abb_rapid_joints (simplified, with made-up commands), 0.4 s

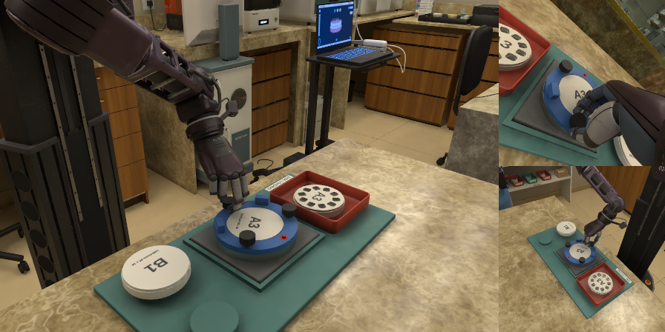R joints 85 36 -126 118 35 -81 133, 443 -152 64, -1 0 -100, 85 -53 -1, 17, tips 10 24 104, 21 52 105, 5 54 105, -9 36 47, -18 35 43. Torso joints 782. Base. Camera 699 -678 427, -34 82 -45, 92 39 0
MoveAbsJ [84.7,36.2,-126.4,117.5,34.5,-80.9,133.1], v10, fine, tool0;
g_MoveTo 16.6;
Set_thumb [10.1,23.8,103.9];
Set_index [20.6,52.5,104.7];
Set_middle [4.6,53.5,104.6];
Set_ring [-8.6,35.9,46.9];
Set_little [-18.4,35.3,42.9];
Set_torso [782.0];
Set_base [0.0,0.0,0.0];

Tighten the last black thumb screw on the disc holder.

MoveAbsJ [91.3,25.3,-134.6,111.5,52.3,-81.1,154.7], v150, fine, tool0;
g_MoveTo 2.0;
Set_thumb [16.9,54.7,89.9];
Set_index [17.9,39.1,99.6];
Set_middle [4.5,39.5,97.6];
Set_ring [-9.0,35.3,47.2];
Set_little [-17.8,34.5,42.8];
Set_torso [783.8];
Set_base [0.0,-0.1,0.0];
